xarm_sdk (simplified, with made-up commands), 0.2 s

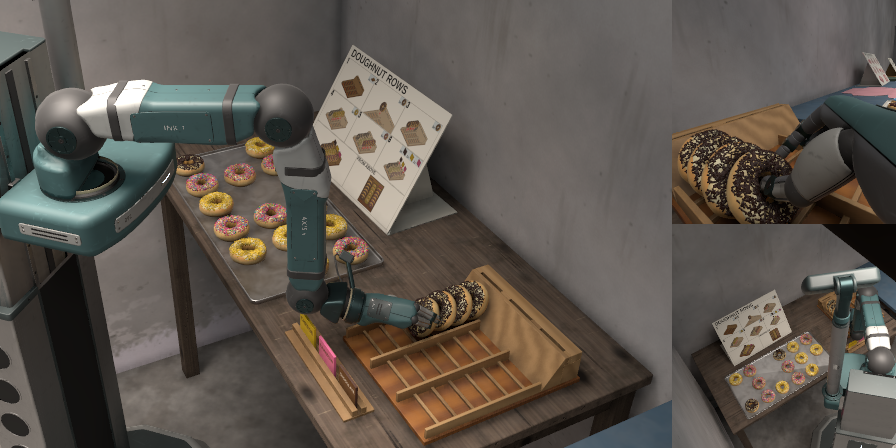R 634 171 842, 55 60 -58, 84 -43 33, 13, tips 15 26 124, 15 65 125, 6 44 64. Base. Camera 836 -1047 1903, -25 78 -57, 95 31 1
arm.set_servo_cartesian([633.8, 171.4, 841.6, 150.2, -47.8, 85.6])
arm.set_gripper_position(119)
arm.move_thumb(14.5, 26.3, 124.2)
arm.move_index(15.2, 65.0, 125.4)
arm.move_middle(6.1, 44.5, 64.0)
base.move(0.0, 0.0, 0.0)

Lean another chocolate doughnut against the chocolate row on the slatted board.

arm.set_servo_cartesian([633.8, 171.3, 841.8, 150.2, -47.9, 85.8])
arm.set_gripper_position(123)
arm.move_thumb(14.5, 24.8, 124.2)
arm.move_index(15.1, 65.5, 125.4)
arm.move_middle(6.0, 44.5, 64.0)
